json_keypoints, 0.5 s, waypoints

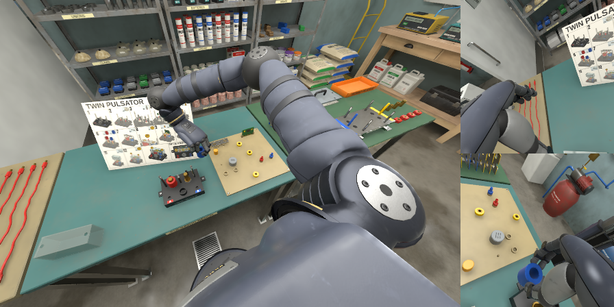R 490 -202 146, 1 -1 -100, -94 -35 -1, 29, tips 15 25 124, 24 69 126, 6 68 125, -10 41 57, -22 41 51. L 574 265 348, 0 0 -100, -100 0 0, 96, tips 15 12 123, 21 -106 124, 4 -106 125, -13 -107 122, -28 -104 102. Base. Head -39 51. Camera 109 -48 605, 49 -39 -78, -63 -78 0
{"right": {"points": [488.8, -201.1, 266.4, 512.8, -193.7, 146.6, 467.2, -210.7, 146.3], "thumb": [15.2, 24.7, 124.2], "index": [23.5, 69.1, 125.6], "middle": [5.9, 67.7, 125.2], "ring": [-9.7, 41.4, 57.1], "little": [-21.6, 41.5, 51.4]}, "left": {"points": [573.6, 264.6, 467.8, 515.6, 264.6, 347.8, 631.6, 264.6, 347.8], "thumb": [15.1, 12.0, 123.1], "index": [21.1, -105.7, 124.2], "middle": [4.0, -106.2, 125.3], "ring": [-12.5, -106.9, 121.5], "little": [-28.1, -104.4, 102.2]}, "base": [0.0, 0.0, 0.000], "head": [-0.678, 0.890]}

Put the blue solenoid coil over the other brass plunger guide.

{"right": {"points": [477.4, -112.0, 263.0, 494.4, -106.8, 143.1, 462.3, -118.7, 142.9], "thumb": [15.7, 35.1, 122.0], "index": [22.7, 63.5, 124.2], "middle": [5.9, 62.0, 123.4], "ring": [-10.7, 42.4, 56.2], "little": [-21.3, 41.6, 51.1]}, "left": {"points": [573.7, 264.7, 468.0, 515.7, 264.6, 348.0, 631.7, 264.7, 348.0]}, "base": [-0.1, 0.0, 0.000], "head": [-0.675, 0.889]}
